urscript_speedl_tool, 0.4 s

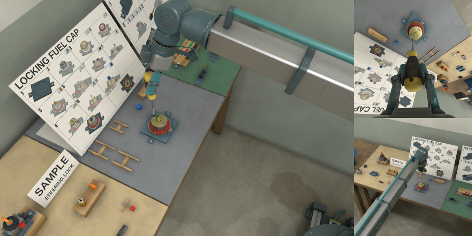R -76 618 558, -31 95 -8, 25 0 -97, 32. Base. Camera 828, 1 81 58, 100 -1 0

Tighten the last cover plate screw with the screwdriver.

speedl(in_tool([0.006, 0.008, -0.002, -0.73, 0.01, -2.12]), a=5)
rq_move(203)
set_base([0.000, 0.000, 0.000])
